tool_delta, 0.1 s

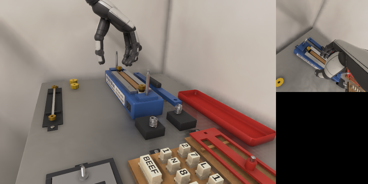R -80 132 632, -8 100 -5, 89 9 45, 69, tips 21 21 177, 30 111 179, 6 111 178, -18 112 173, -39 115 155. Base. Camera 266, 2 38 93, 100 -5 0

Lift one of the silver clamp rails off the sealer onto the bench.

R534503514500501500500t500500500i500501500m500499500r500500500l500500500 B500500500
